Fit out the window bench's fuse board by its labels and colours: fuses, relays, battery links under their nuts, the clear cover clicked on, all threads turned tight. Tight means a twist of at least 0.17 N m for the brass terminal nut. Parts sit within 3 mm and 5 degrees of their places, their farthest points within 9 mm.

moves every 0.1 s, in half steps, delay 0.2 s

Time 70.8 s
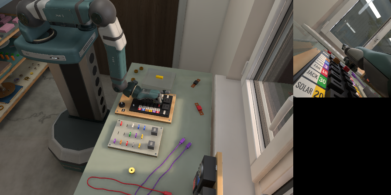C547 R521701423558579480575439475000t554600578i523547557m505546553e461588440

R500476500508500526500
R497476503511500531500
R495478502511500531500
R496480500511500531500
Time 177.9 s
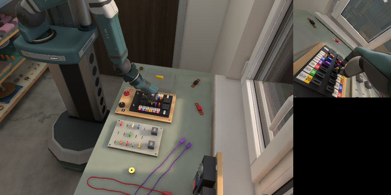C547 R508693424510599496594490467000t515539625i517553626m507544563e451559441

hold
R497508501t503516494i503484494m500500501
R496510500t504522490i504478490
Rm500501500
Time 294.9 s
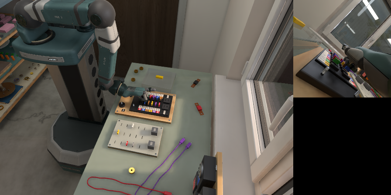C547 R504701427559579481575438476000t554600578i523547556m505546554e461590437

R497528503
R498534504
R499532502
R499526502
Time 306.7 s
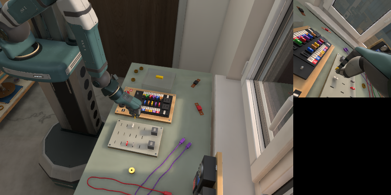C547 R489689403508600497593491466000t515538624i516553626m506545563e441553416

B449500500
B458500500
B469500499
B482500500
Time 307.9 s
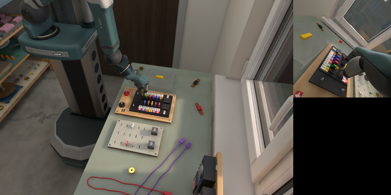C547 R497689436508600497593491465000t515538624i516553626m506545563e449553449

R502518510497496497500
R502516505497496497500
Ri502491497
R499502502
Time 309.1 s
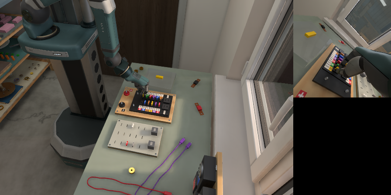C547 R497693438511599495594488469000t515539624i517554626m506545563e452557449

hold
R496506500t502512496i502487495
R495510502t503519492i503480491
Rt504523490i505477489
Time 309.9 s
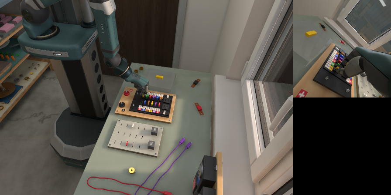C547 R497694438512599495594487469000t516540624i516553626m506545563e452558449

R494512499t506536480i508464478
R494514499501500503500t506536480
R494516499i508463477
R491518500
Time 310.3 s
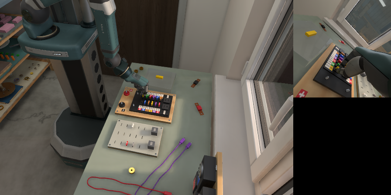C547 R497694438512599495594487469000t515540624i516553626m506545563e452558449

R491520500
R490522502
hold
hold
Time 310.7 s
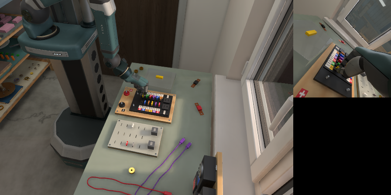C547 R496695437512599495594487468000t515541623i516554626m506545563e453559449

hold
R494514499t504530484i507465479
R496510500t504527486i507467482
R498506499t504525488i506469484
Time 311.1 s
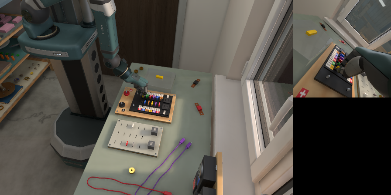C547 R496695438512599494594487468000t515542623i516554626m506545563e453559449

R500504500t504524489i506471485
R500504500t503523490i505472486
Rt503523490i505473487
R498504499t503522490i505474487
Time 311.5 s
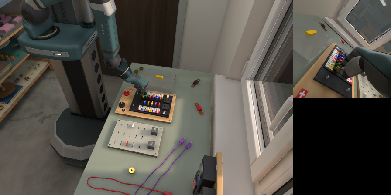C547 R497695437511599495594488468000t515541623i516554626m506545563e453558449

hold
Rt503519492i504477490
R500502500t503514495i503483493m500500499
Rt502510497i502486495
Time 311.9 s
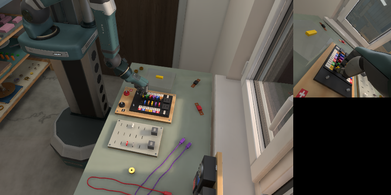C547 R497695437511599495594488468000t515541623i517554626m506545563e453558449

R501502498t501508498i501488496
Rt501506498i500490497
Rt501505498i501492497m500500501
Ri501494498m500500502
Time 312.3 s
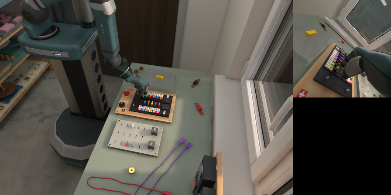C547 R497694437511599495594488468000t515540624i516554626m506545562e452558449

Rt501504499m500499503
Rt501504499i501495498m500499503
Rt501503500i501496499
R500502500t500501500i500499500m500501499
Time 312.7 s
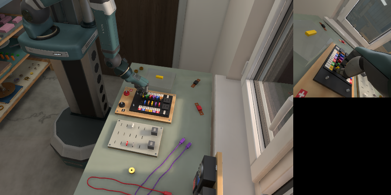C547 R497694437511599495594488468000t515539624i516555626m506545564e452558449

R500500500t500499500i500501500m500501498
Rt500497500i499503500
Rt500497499
Ri499503500
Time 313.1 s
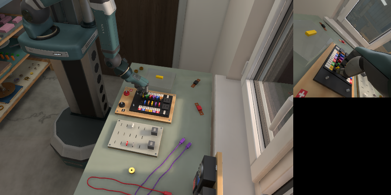C547 R497694437511599495594488469000t515538625i516555626m506545565e452558449

Ri499504500
Rt500501500i500504500
hold
Ri499505501
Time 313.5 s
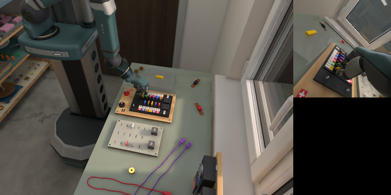C547 R497695437511599495594488469000t515535624i516556625m506545564e452558449

hold
Ri499506502
hold
Ri499506502
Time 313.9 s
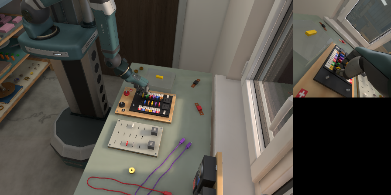C547 R497695437511599495594488469000t515536624i516556625m506545564e452558449

R503498499i499506501
R503496499i499506501
R503494499i499506501
R503492499i499507501
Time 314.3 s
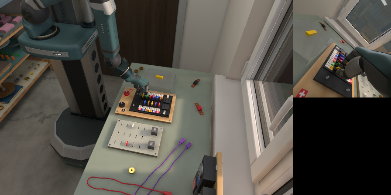C547 R497694437511599495594488469000t515536624i516558626m506545564e452558449

R503492499
R500490500
R500490500
R498486499i500499500m500500502
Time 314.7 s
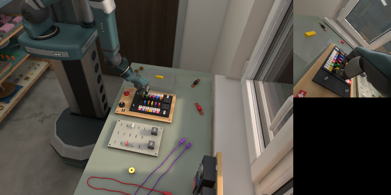C547 R497693437511599495594488469001t515536624i516560626m506545564e452557449

R498482499t500499500i500496499
R500486500i500495499m500498505
Rm500499504
Ri500498500m500497505
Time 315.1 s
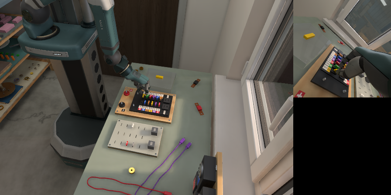C547 R497689437511599495594488468002t515536624i515562626m506545565e450553450

Ri500499500m500499504
hold
Rm500500502
Rm500501502 B501500500
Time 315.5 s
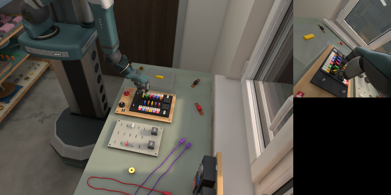C547 R497689437511599495594488469000t515536624i516559626m507542571e450553450

B506500500
B517500500
Rm500501501 B529500500
B541500500
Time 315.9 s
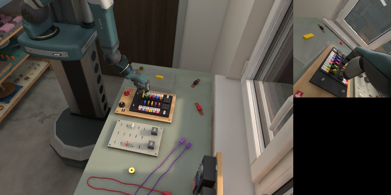C547 R497689436511599495594488469000t515536624i516559626m507543573e449553449

B550500500
B557500500
B562500500
B565500500
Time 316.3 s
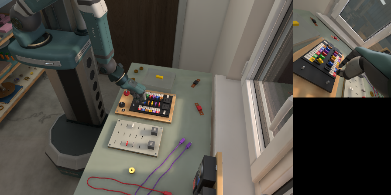C547 R493689418511599495594488468001t515536624i516559626m507544574e446553433

B566500500
B564500500
B559500500
B552500500
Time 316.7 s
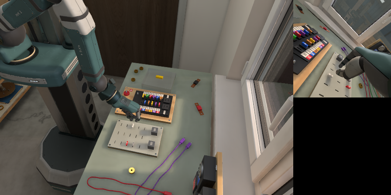C547 R486689390511599495594488468001t515536624i516559626m507544574e440553407

B543500500
B533500500
B522500500
B510500500
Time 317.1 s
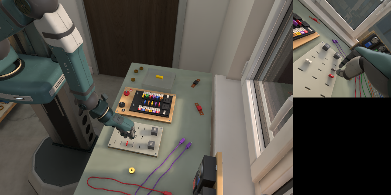C547 R481689370511599495594488468001t515536624i516559626m507544574e434553385

hold
hold
hold
hold
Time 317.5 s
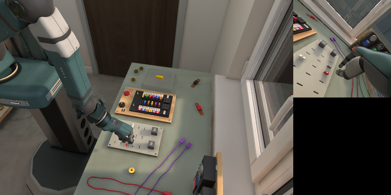C547 R481689366511599495594488469001t515536624i516559626m507544574e433553379

hold
hold
R498508510502498501500t501497501i500502500
R497520521503498503500
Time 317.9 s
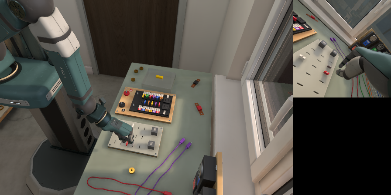C547 R481689366511599495594488468001t515536624i516559626m507544574e433553379

R496538524503496503500
R497550521503498503500
R497546512t500499500
R498530504
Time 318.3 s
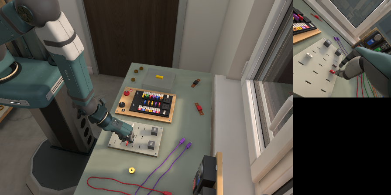C547 R480695370509600497595491470004t516533625i516561626m507544574e436557380

R499514502
hold
hold
hold
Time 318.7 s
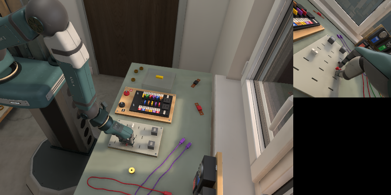C547 R480701371508600498595492470005t515532625i516561626m507544574e439563380

Rt500506500i501494500
hold
Rt500506500i501493500
Rt500506499i501494499
Rt500502499i500497499
Rt500505498i500494498m500500499
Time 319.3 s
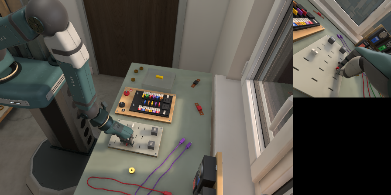C547 R480701371508600498595492470000t516537625i516556626m507544574e439563380

Rt500509497i501491497m500500497
Rt501511496i502490496
Ri502490496m500500497
Rm500500497
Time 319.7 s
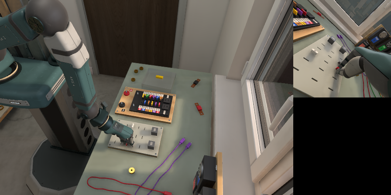C547 R480701371508600498595492470000t515538624i516554626m507544573e439563380

Rt501510497m500500497
Rm500500497
hold
R500496500m500500497
R500490500
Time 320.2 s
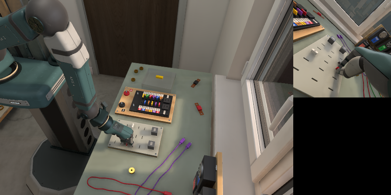C547 R480701371508600498595492470000t515539624i517554626m507544569e439563380

R498478499m500500497
R498462499
R500456489500502500500m500501498
R501458468500506500500
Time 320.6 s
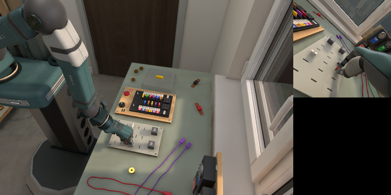C547 R480698371508600498595491470000t515539624i517554626m507544565e438561380

R501470459500508500500
R500484465500508500500
R501494478
hold
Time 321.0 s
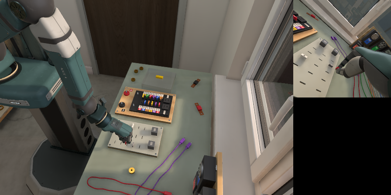C547 R480690366508600497594491466000t515539624i517554626m507545564e433553379

hold
R498500499
hold
B497500500
B488500500
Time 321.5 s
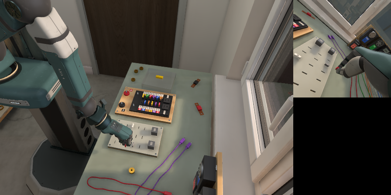C547 R480689363508600497593491465000t515539624i517554626m507545564e432553377

B476500500
B463500501
B453500501
B445500501
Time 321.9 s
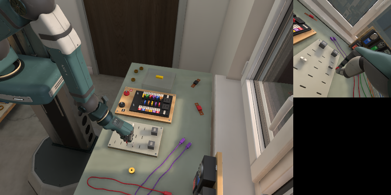C547 R482689370508600497593491465000t515539624i517554626m507545564e433553382

B439500501
B436500502
B436500502
B439500501
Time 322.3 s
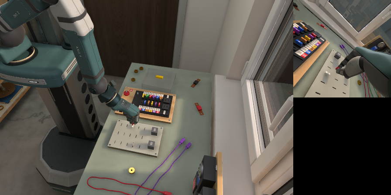C547 R487689394508600497593491465000t515539624i517554626m507545564e438553404

B445500501
B453500501
B463500501
B474500501
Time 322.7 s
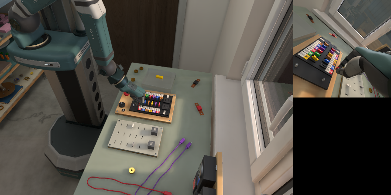C547 R493689419508600497593491465000t515539624i517554626m507545564e444553430

B487500500
hold
Rt502510497m500500499
hold
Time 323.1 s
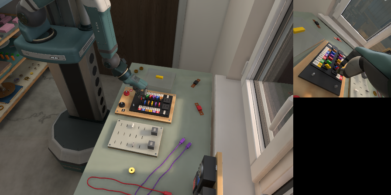C547 R495689428508600497593491465000t515539624i517554626m507545564e447553442

hold
hold
hold
R498508499496498498500
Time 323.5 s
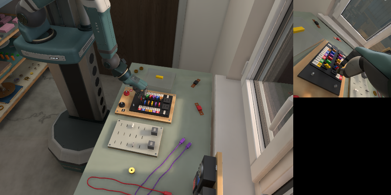C547 R495689428508600497593491465000t516539624i517554626m507545563e447553442

R499514497495494498500
R499518497494494499500
R499516497
R498510499498498499500
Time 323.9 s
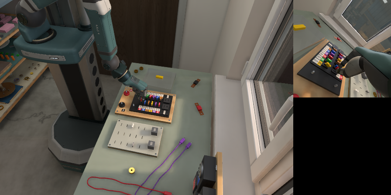C547 R495691427509599494594490468000t516539624i517554626m507545563e448554441

hold
hold
hold
R500502500
